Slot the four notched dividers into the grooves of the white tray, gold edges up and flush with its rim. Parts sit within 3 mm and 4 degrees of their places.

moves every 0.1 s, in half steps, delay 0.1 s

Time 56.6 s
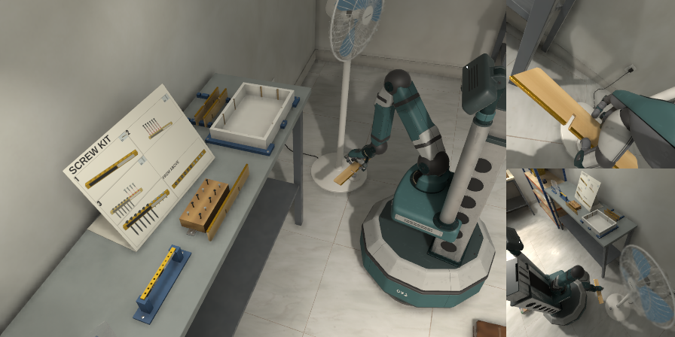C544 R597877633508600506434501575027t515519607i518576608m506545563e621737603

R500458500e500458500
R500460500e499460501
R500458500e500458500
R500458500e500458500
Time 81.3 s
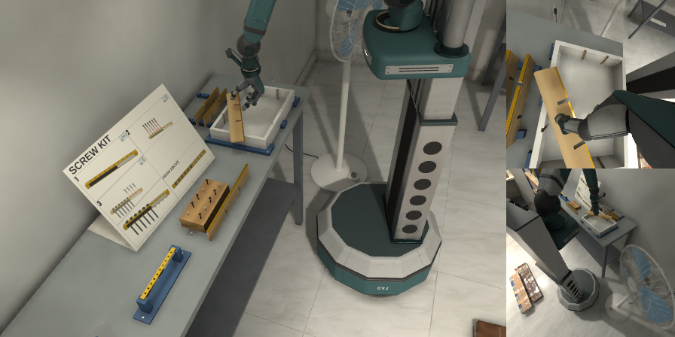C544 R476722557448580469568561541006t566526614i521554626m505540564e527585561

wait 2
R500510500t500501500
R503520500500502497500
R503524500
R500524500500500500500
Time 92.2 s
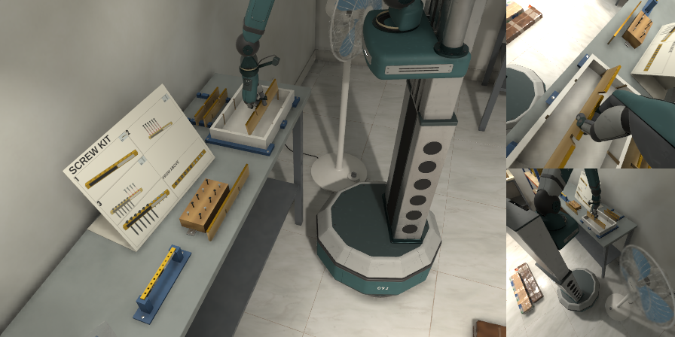C544 R490724568527581552459559430000t539553614i519541616m506539594e526587564

R501502501
hold
R500502497
R499500496
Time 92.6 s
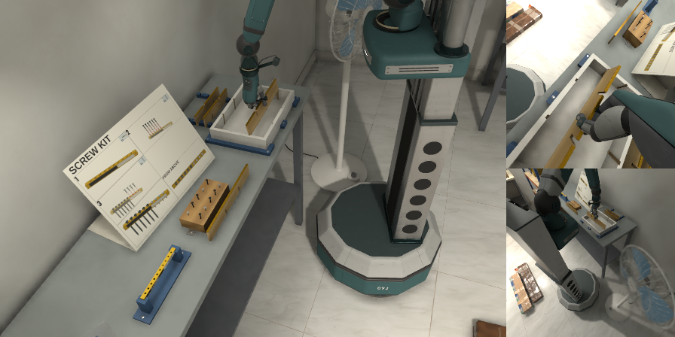C544 R490725568527581552459559430000t539553614i519541616m506539594e526587564

R500502497
hold
R501502501
R501502501
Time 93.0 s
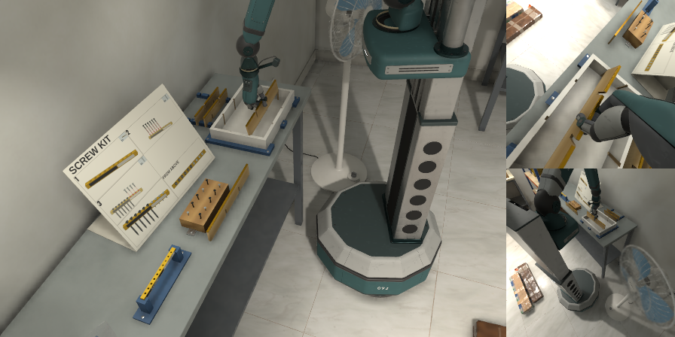C544 R490725568526581552459559430000t539553614i519541616m506539594e526587564

R501502501
hold
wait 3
R501500499m499500506
R506500497500498500500t491498503
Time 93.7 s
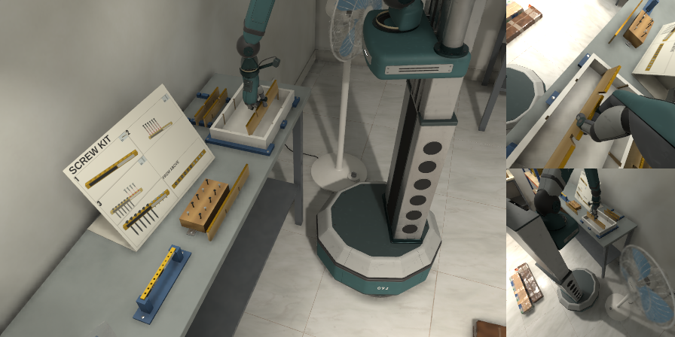C544 R490725568526581552459559430000t539553614i519541616m506539594e526588564

R508502497m500500506
R508504497m500501506
R506508497m500501506
R504510499t490498502m500501506
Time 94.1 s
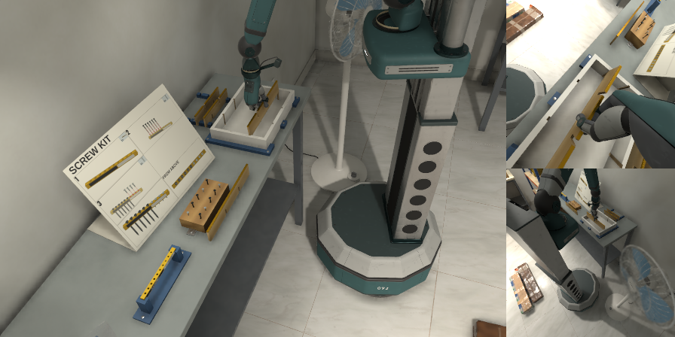C544 R491726567526581553459559430000t539553615i519541616m506539602e526587563

R503510500
R503512500
R503512500
R503512500
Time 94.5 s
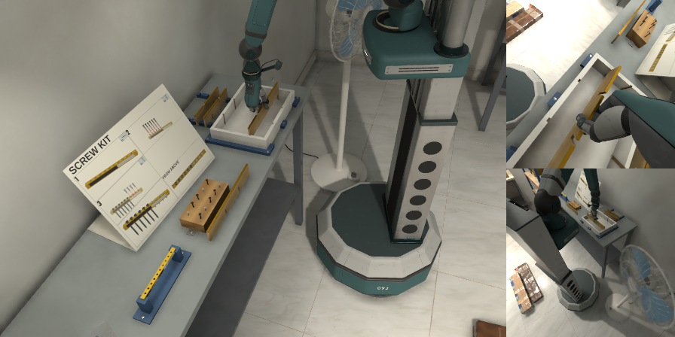C544 R491728567526581553459559430000t538553615i519541616m505540608e525589563

R503512500
R503512500
R503512500
R503512500
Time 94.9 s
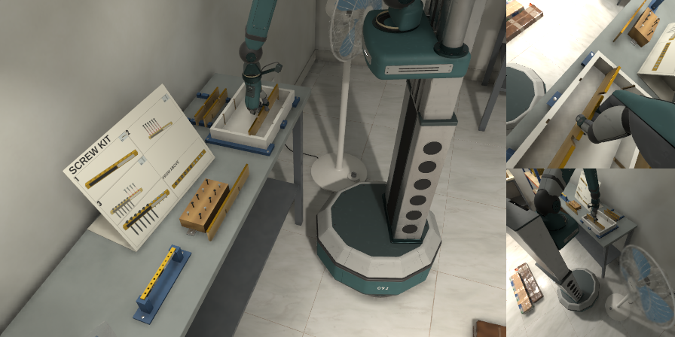C544 R491730567526581553459559430000t538552616i520540615m505540608e524591563

R503514500
R501512501
R500512500
R501512499
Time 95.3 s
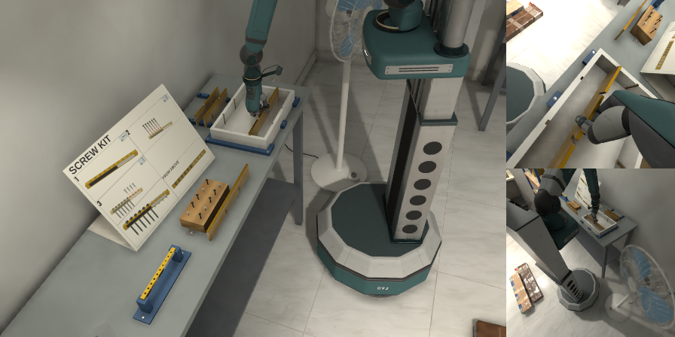C544 R491733567526581553459559430000t538551616i520541615m505540608e523593563

R501510499
R500506500
hold
R501502501
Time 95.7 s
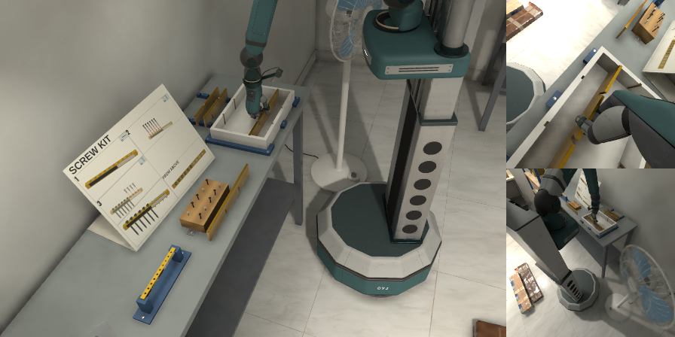C544 R491735567526581553459559430000t538550616i520541615m505540608e522595563

hold
Rt505493502i501500500m499503506
Rt514488502i500501501
Rt515483503i501502502
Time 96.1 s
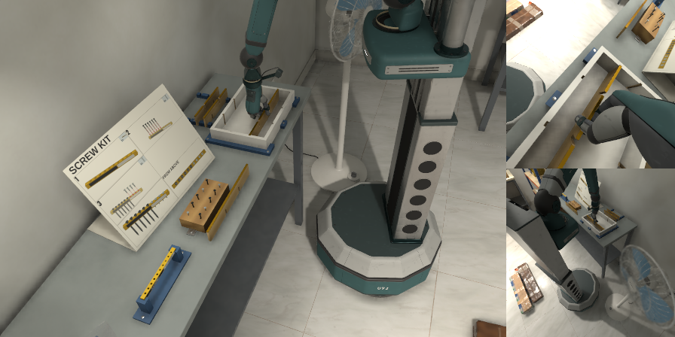C544 R491735567526581553459559430000t541548617i520541615m505541611e522595563

Rt514486501i501502502
Rt511501496
Rt509509493i501500500
Rt507512493i500499499
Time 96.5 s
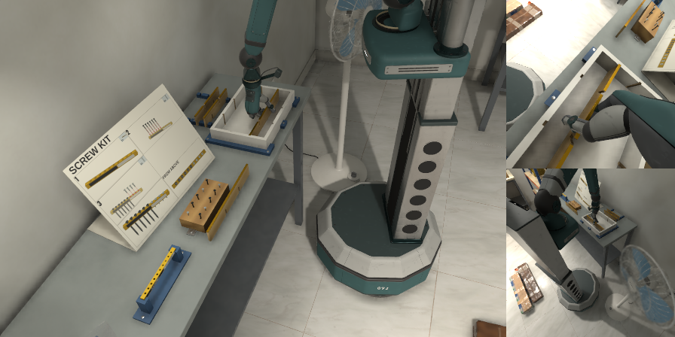C544 R491735567526581552459559430000t558536617i521543617m505543614e522595563

Rt506508494i499498498
Rt506505495i499497497
Ri499497497
hold
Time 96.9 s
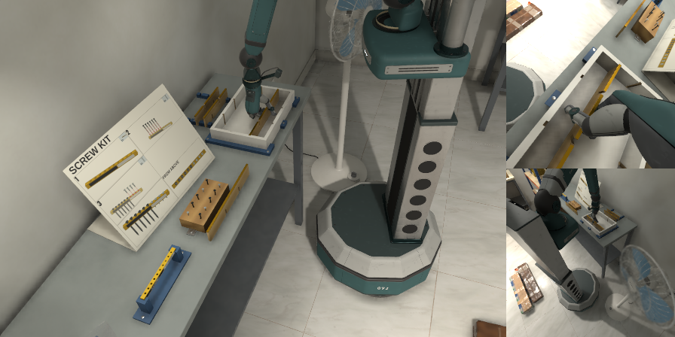C544 R491735567526581552459559430000t566547609i520541615m505543614e522595563

hold
Ri500500501
Rt489506504i500499500
hold
Rt490505503
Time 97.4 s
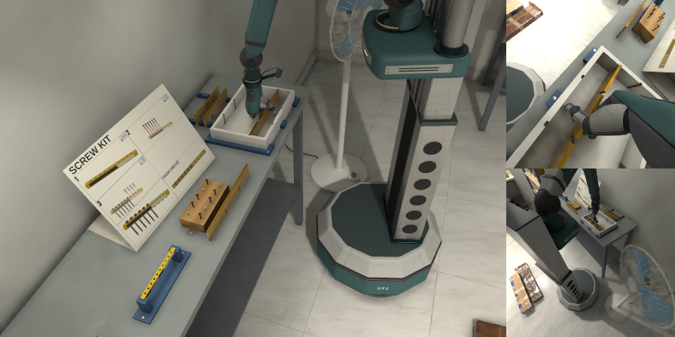C544 R491735567526581553459559430000t566548609i520540615m505543614e522595563

Rt493502502i500499498
Rt494500502
Ri500500497
R504500499
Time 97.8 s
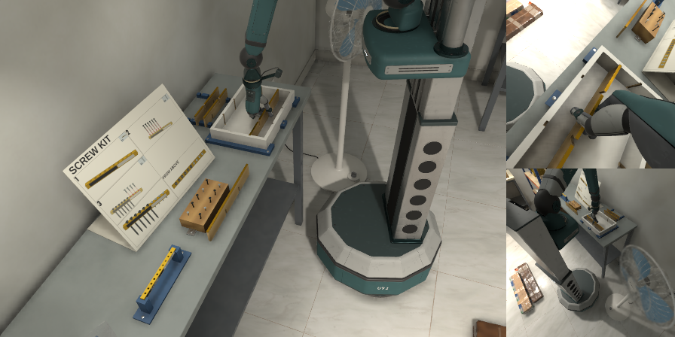C544 R491735567526581553459559430000t554553613i520540614m505543614e522595563

Ri500500499
Ri500501503
Ri500500503
Ri500499502
